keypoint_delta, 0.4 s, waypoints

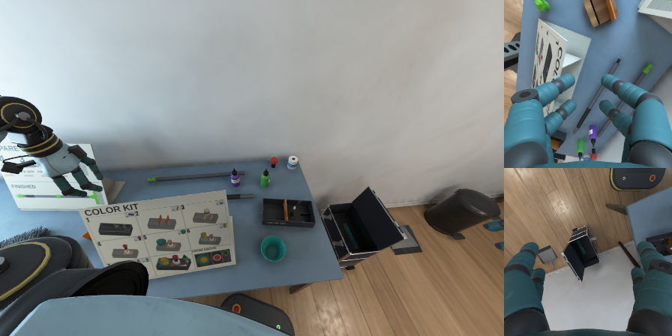R 510 305 91, 0 100 0, -95 0 31, 112, tips 19 -66 131, 19 66 131, -19 66 131, -19 -66 131. L -460 388 285, 1 100 0, -46 1 89, 30, tips 19 23 131, 19 -23 131, -19 -23 131, -19 23 131. Base. Head 18 48. Camera 1500, 0 74 67, 100 0 0

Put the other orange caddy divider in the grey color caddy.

R500500500500500500500500500 L361517485480499491518500512t500500500m500500500r500500500 B500500500
